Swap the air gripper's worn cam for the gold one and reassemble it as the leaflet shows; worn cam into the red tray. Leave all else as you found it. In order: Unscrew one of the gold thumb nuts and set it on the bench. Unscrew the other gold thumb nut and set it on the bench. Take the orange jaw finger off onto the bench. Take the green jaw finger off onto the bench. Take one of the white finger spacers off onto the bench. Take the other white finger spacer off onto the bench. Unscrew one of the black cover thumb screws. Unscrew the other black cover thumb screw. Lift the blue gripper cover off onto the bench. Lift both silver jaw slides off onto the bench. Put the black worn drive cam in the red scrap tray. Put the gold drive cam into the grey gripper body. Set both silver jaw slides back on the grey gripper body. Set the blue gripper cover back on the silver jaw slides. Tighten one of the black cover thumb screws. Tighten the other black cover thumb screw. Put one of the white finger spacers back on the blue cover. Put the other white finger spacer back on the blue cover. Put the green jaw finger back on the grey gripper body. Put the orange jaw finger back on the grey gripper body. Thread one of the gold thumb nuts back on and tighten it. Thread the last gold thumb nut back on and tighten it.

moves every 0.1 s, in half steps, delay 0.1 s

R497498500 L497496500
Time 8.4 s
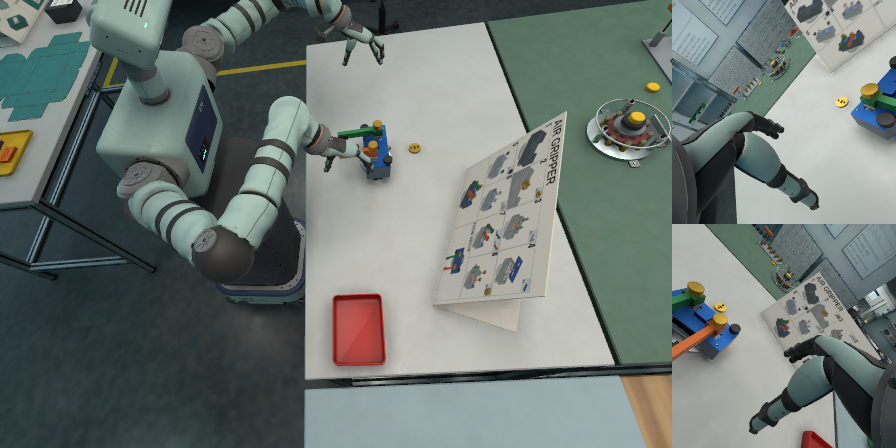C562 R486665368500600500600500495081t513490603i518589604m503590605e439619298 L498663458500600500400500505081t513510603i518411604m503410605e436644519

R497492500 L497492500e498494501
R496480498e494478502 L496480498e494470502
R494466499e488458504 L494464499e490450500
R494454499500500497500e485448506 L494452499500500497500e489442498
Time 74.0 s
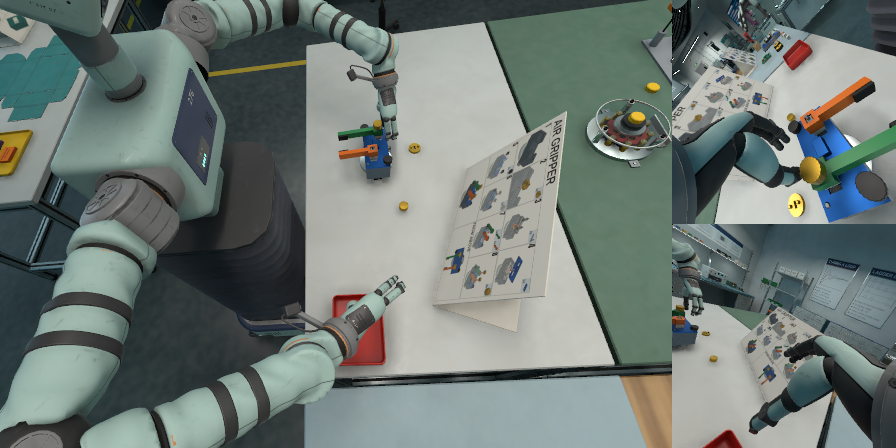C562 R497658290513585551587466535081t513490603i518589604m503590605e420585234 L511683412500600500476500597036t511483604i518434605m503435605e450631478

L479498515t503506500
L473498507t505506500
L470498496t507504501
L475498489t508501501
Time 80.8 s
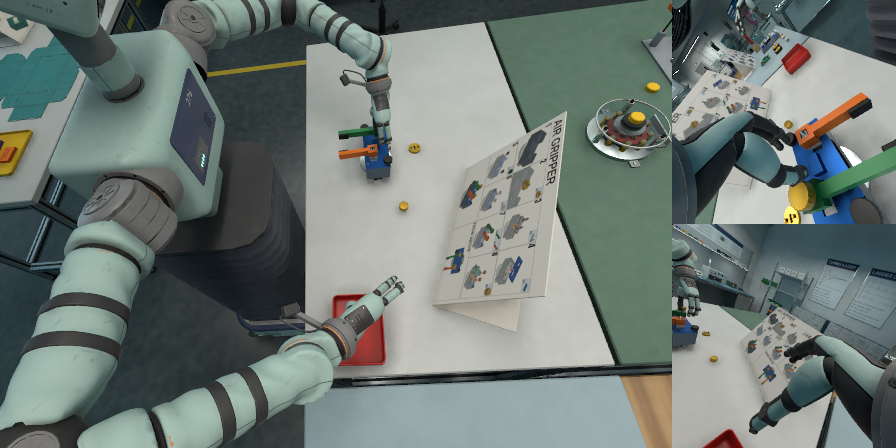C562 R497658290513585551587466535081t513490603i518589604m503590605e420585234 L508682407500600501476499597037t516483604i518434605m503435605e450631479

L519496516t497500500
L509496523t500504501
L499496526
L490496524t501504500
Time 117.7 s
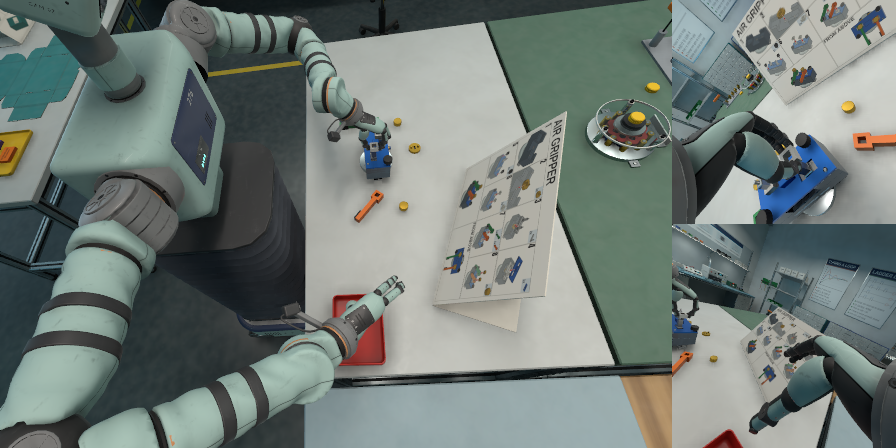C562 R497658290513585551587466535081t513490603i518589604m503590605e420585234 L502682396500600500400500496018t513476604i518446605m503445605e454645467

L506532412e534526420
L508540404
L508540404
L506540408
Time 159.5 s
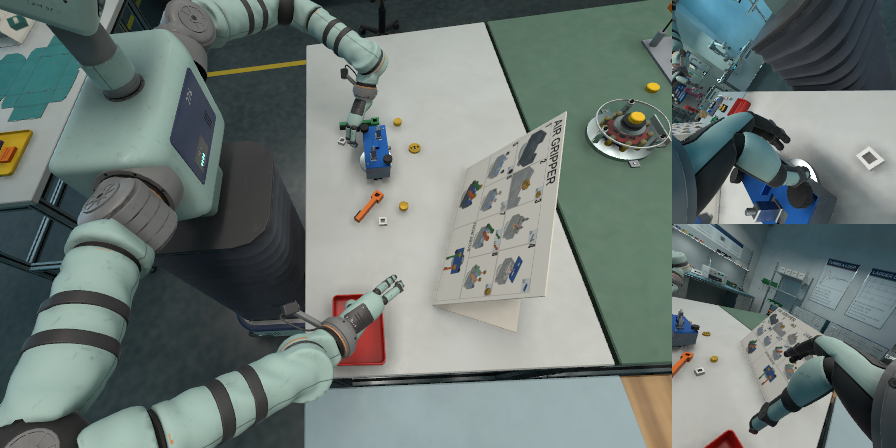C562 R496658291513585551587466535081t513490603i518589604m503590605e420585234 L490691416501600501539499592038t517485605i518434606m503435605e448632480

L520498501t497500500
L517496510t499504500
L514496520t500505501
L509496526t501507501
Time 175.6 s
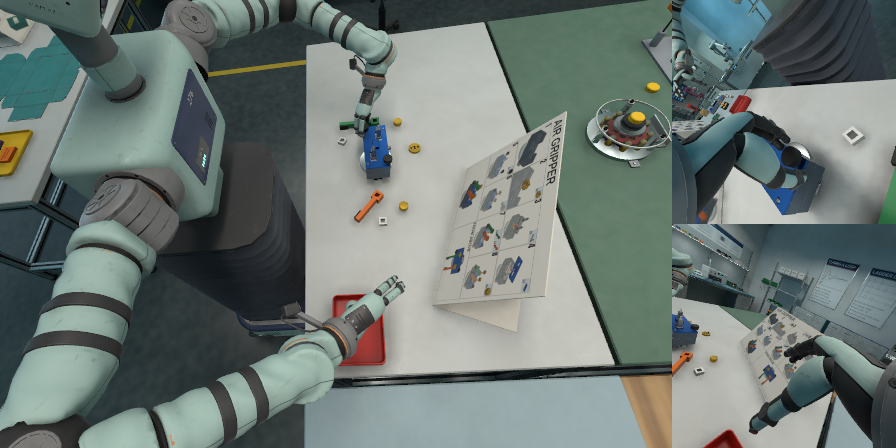C562 R497658290513585551587466535081t513490603i518589604m503590605e420585234 L496691424500600500539499592041t513488605i518434606m503435605e448630481

L496476501t499496500i500504500m500504500
L497458500500496500500t500491499i500506499m500503499
L503458493500472500500t500498500i500503500m500502500
L507466485500446500500t500495499i500505499m500503499
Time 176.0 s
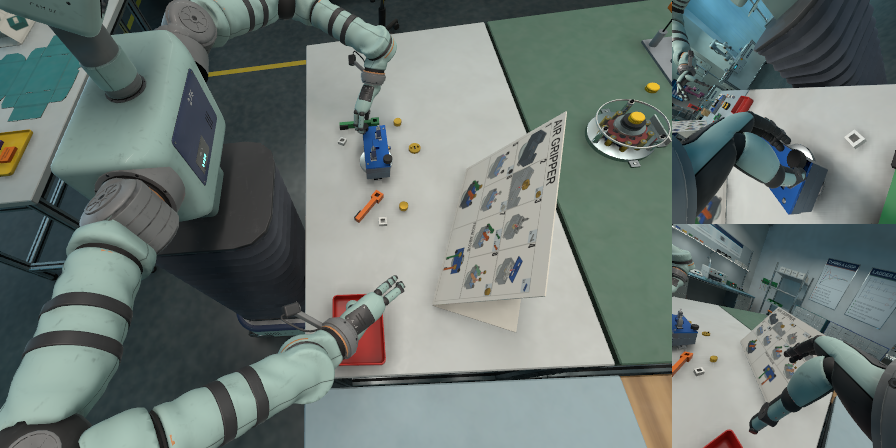C562 R497658290513585551587466535081t513490603i518589604m503590605e420585234 L496687424501600501538499593034t513484605i518437605m503437605e447628482

L507478483499430498500t500501500i499500500m500501500
L508490480499420498500i500499500e472478522
L509496479498414501500
L509496479499414498500
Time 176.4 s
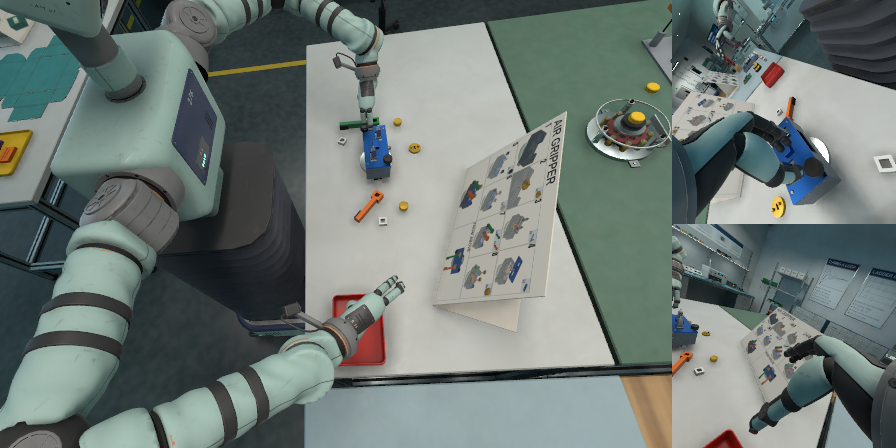C562 R497658290513585551587466535081t513490603i518589604m503590605e420585234 L498682420501600501488499599030t513482604i518439605m503439605e442623487

L508496477499416498500
L510496476499416498500
L510496476499416498500
L511496477499414498500
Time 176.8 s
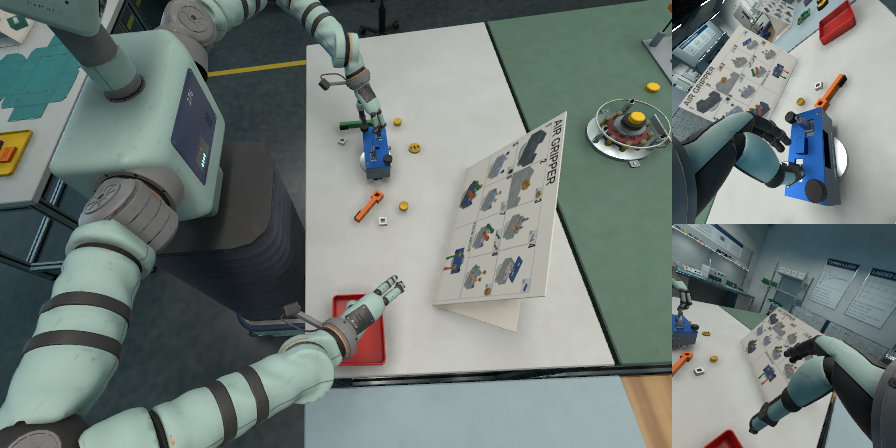C562 R497658290513585551587466535081t513490603i518589604m503590605e420585234 L501682415500600501430499571031t513482604i518438605m503439605e441621488

L512496479499412498500
L511500480499418498500
L507524485502438499500
L503546490502462499500
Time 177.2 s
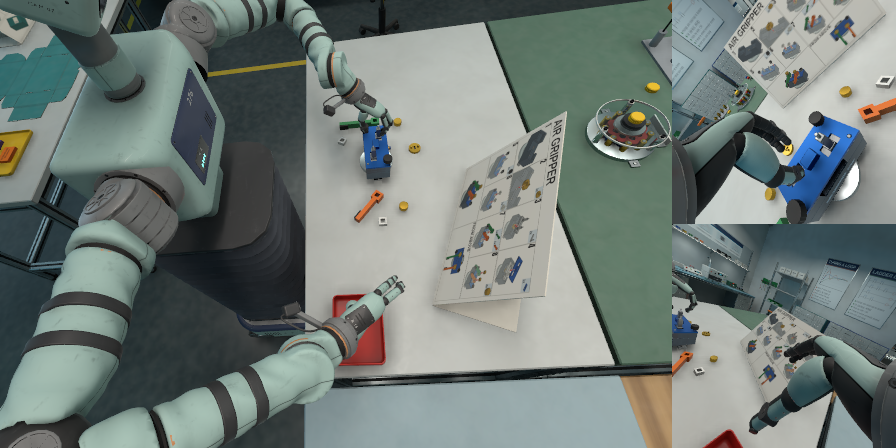C562 R497658290513585551587466535081t513490603i518589604m503590605e420585234 L503681410500600499401500515031t513483604i518438605m503439605e447631481

L499548496502482499500
L498538501
L497520502
L497506502500500500500
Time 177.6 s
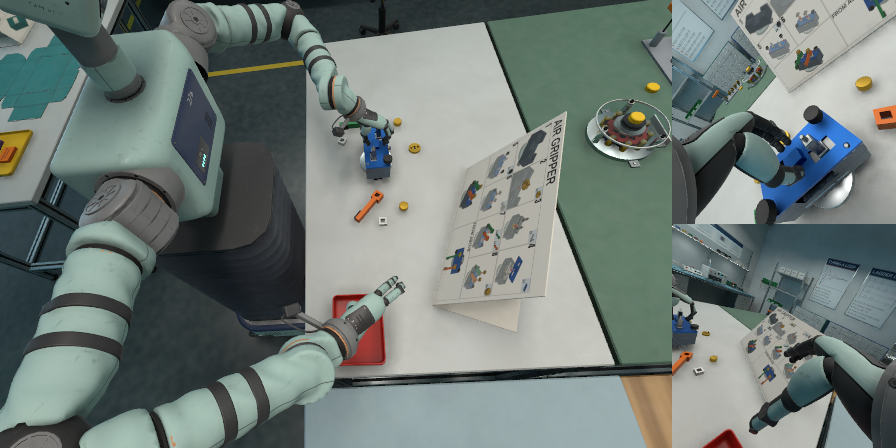C562 R497658290513585551587466535081t513490603i518589604m503590605e420585234 L504691408501600500400501497031t513483604i518438605m503439605e449640475

hold
hold
L498498501t500498500i500502500m500502500
Lt500496500i500505500m500504500
Lt500496500m500504500
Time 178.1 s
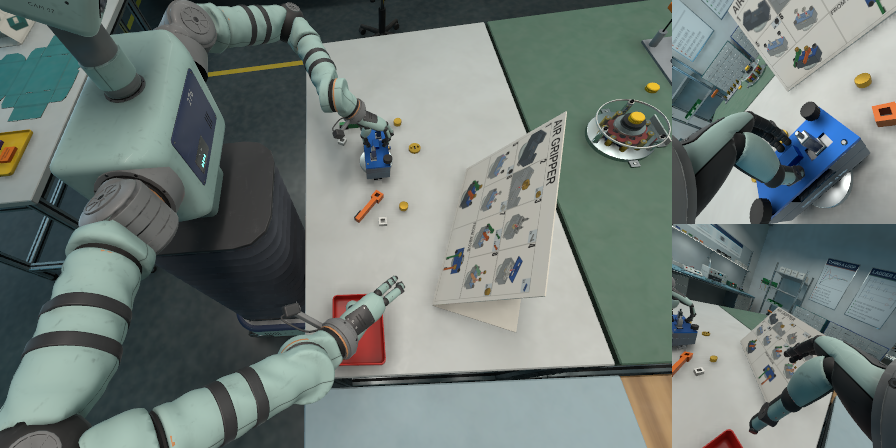C562 R497658290513585551587466535081t513490603i518589604m503590605e420585234 L504692409501600500400501497031t513482604i518439605m503439605e448641475

L497494502t500496500i500505500m500504500
Lt500496500i500505500m500504500
Li500505500m500504500
Lt500497500i500505500m500504500
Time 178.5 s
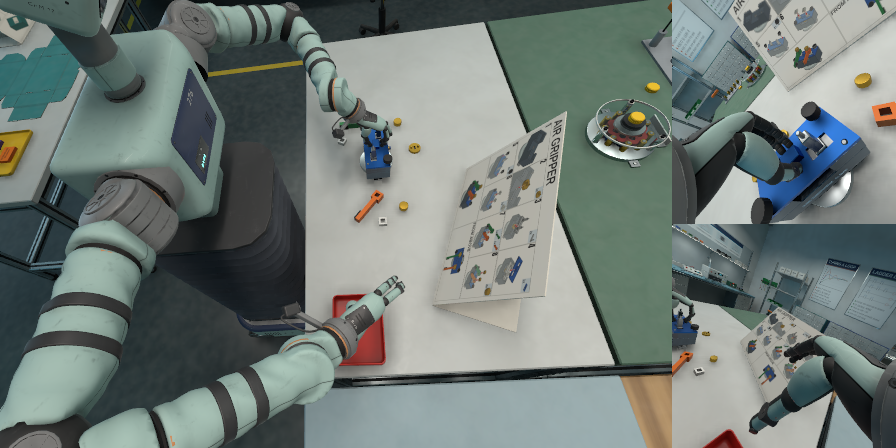C562 R497658290513585551587466535081t513490603i518589604m503590605e420585234 L504692409501600500400501497020t513477604i518445605m504444605e448640476

Lt500497500i500503500m500504500
Lt500501500i500499500m500504500
Lt500497499i500503499m500500499
Lt500491498i499507498m500502499
Lt501485495i499511496m500504498
Lt501484495i499511496m500505498
L498496501
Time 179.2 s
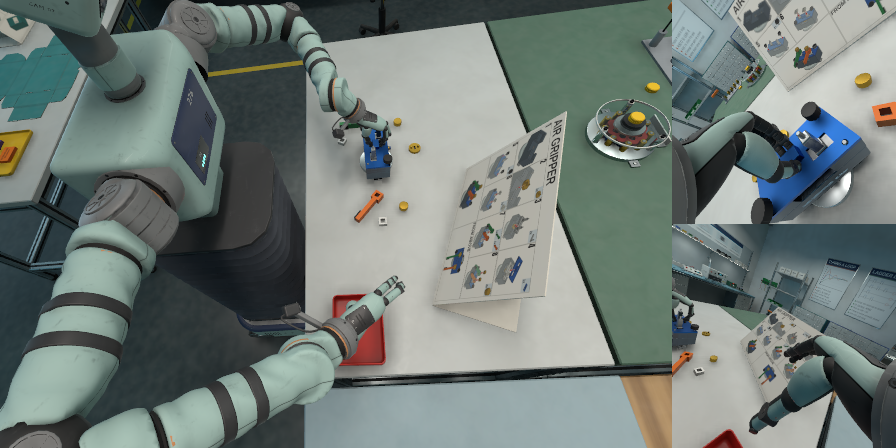C562 R497658290513585551587466535081t513490603i518589604m503590605e420585234 L504692409501600500400501497013t513474604i518449605m503448605e448640476

L498488501
L498482501
L497486500
L497492500
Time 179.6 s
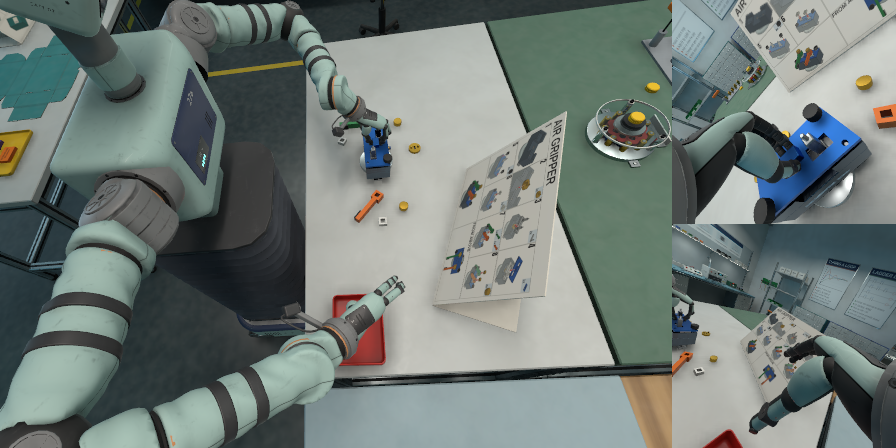C562 R497658290513585551587466535081t513490603i518589604m503590605e420585234 L504690409501600500400501497013t513474604i517449605m503448605e448640476

hold
hold
L498476501
L498456501
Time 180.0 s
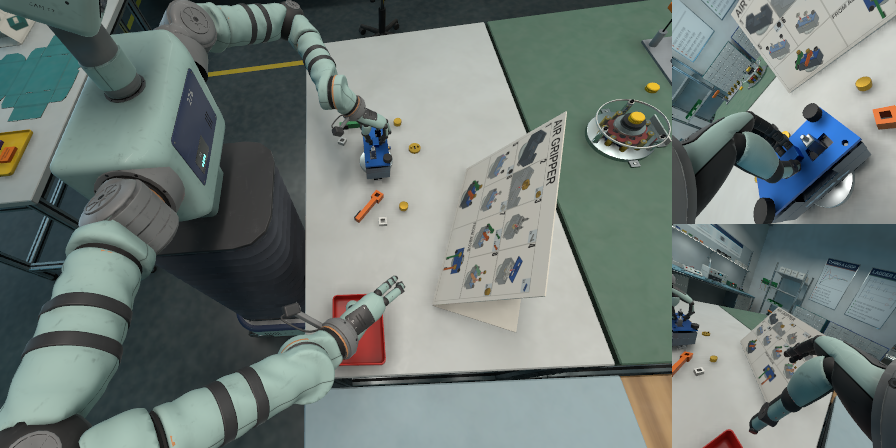C562 R497658290513585551587466535081t513490603i518589604m503590605e420585234 L504689409501600500400501497013t513474604i517449605m503448605e449639476

L497448502
L494446499
L479450488
L461460473
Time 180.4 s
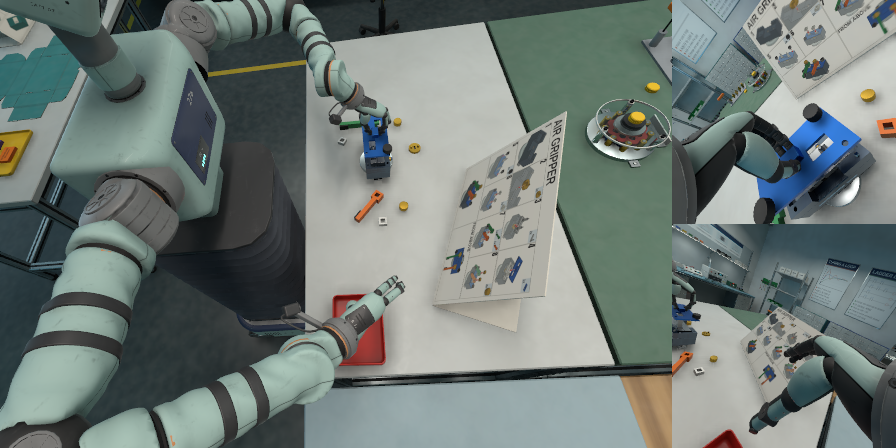C562 R497658290513585551587466535081t513490603i518589604m503590605e420585234 L503678408501600500400501497013t513474604i517449605m503448605e450634477

L437480456
L417498441
L410508436
L416518440
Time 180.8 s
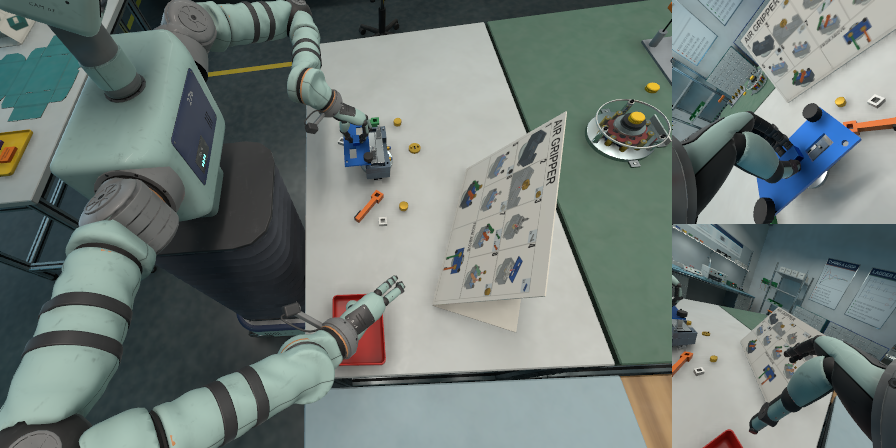C562 R497658290513585551587466535081t513490603i518589604m503590605e420585234 L488676398501600500400501497013t512474604i517449605m503448605e454636472

L432540453
L451560466
L473570482e481540484
L489574498498500501500e482524498
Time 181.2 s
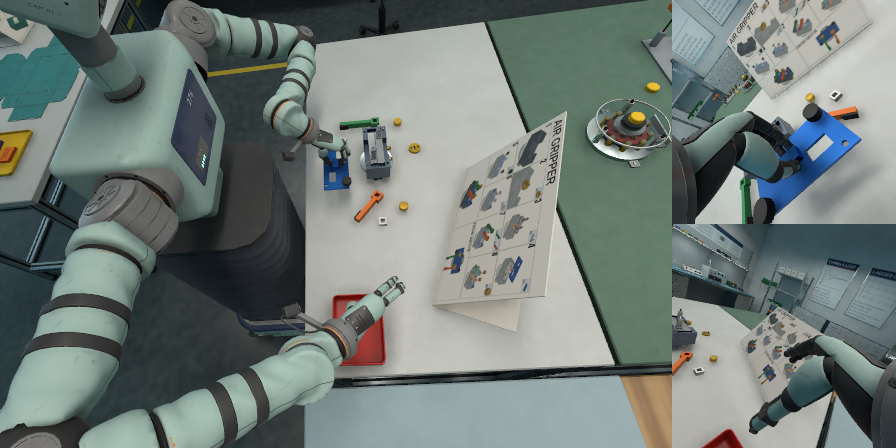C562 R497658290513585551587466535081t513490603i518589604m503590605e420585234 L475687388501600500400501497013t512474604i517449605m503448605e455648462

L497574502e484518502
L497570502e486516500
L498554501e490512497
L498540501e493508497
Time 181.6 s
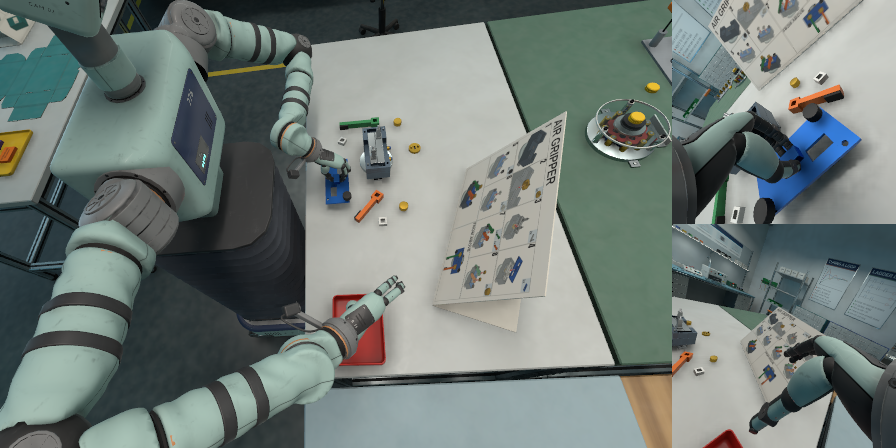C562 R497658290513585551587466535081t513490603i518589604m503590605e420585234 L475703388500600500400500497013t512474604i517449605m503448605e451653462

L497530502e496506498
L498520504e496504498
L498510504e499502498
hold
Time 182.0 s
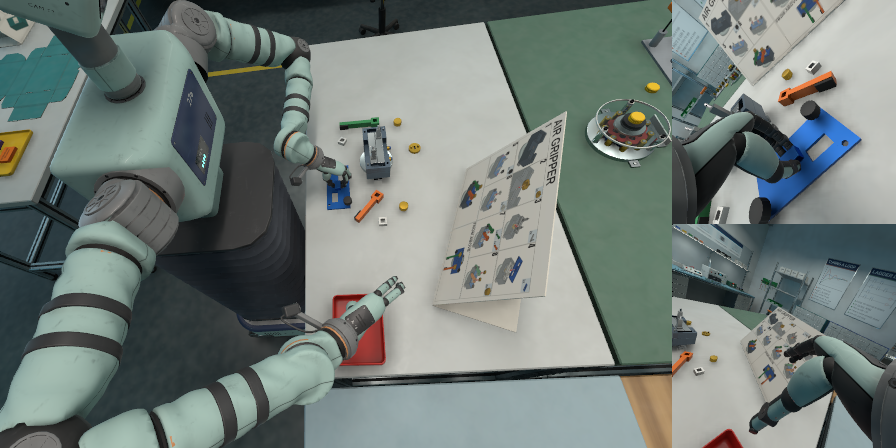C562 R497658290513585551587466535081t513490603i518589604m503590605e420585234 L475710388501600500400501497013t512474604i517449605m503448605e450655461

hold
hold
hold
hold
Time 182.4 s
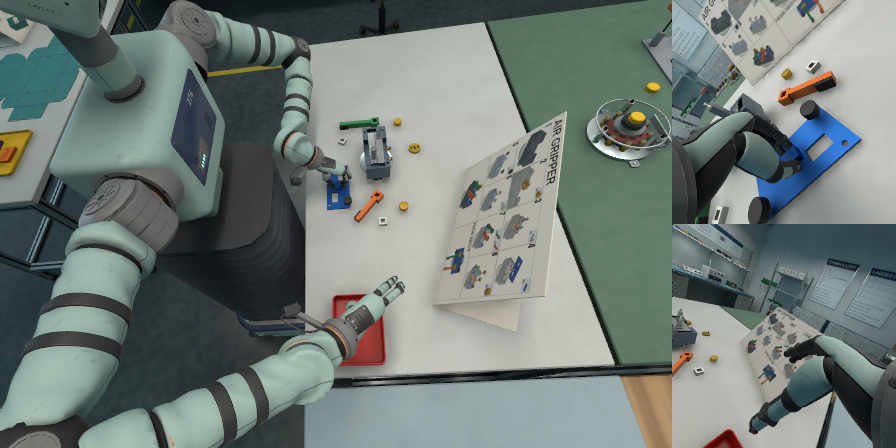C562 R497658290513585551587466535081t513490603i518589604m503590605e420585234 L475710388500600500400500497013t512474604i517449605m503448605e450655461

hold
Li500510497
Lt501493498i500505499m500502499
Lt500501500i499500500m500499500
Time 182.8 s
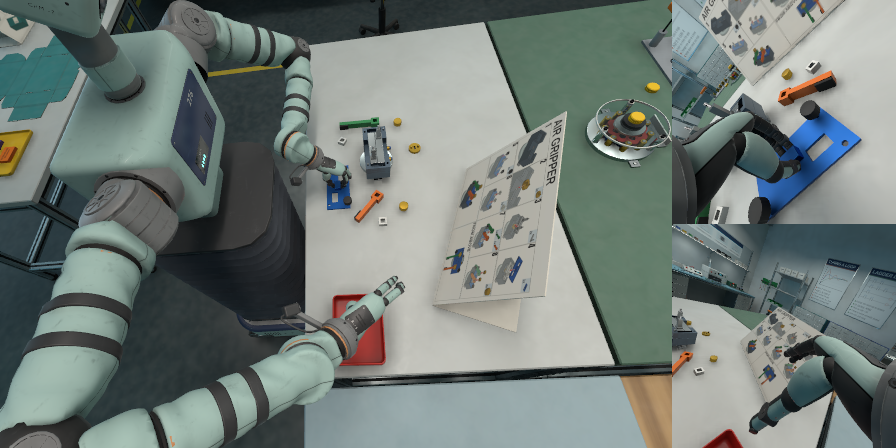C562 R497658290513585551587466535081t513490603i518589604m503590605e420585234 L475710388500600500400500497013t513474604i518449605m503448605e450655461

Li500499500
Lt500501500i500498500m500498500
Lt500502500i500498500m500498500
Lt500503500i500497500m500497500
L498498501t500509500i500490500m500491500
Lt500514500i500485500m500486500
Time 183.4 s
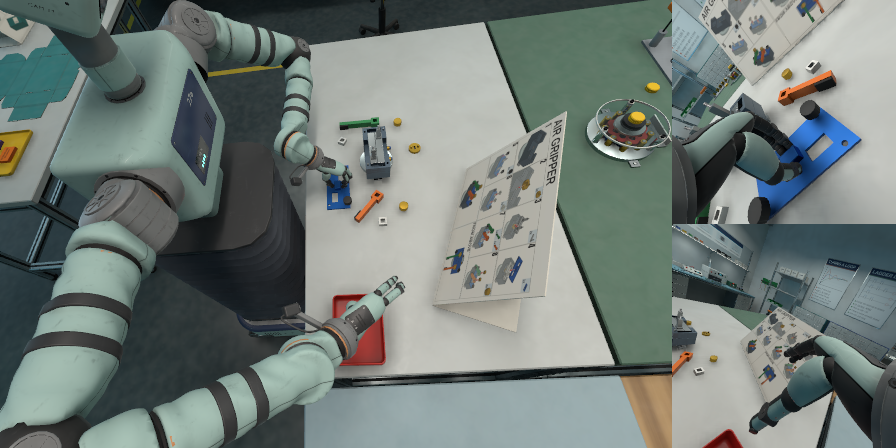C562 R497658290513585551587466535081t513490603i518589604m503590605e420585234 L475710388500600500400500497021t512478604i517445606m503444605e450655461

Lt500513500i500486499m500486500
Li500491499
Li500496500
hold
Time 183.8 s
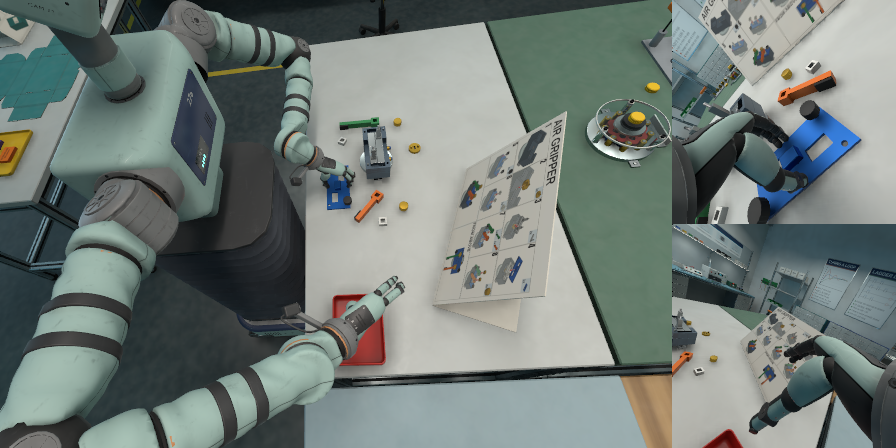C562 R497658290513585551587466535081t513490603i518589604m503590605e420585234 L475710388500600500400500497050t512492604i518429605m503429605e450655461

hold
hold
L498484501
L498462501
L500438503
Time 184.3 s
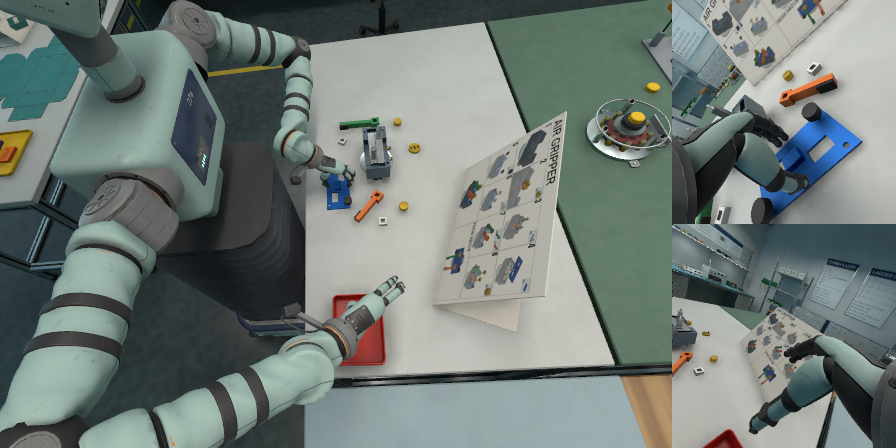C562 R497658290513585551587466535081t513490603i518589604m503590605e420585234 L475708388500600500400500497052t512493604i518429605m503429605e450654461

L503416505e515478504
L516412516e522460514
L536418531e521444527
L556430544
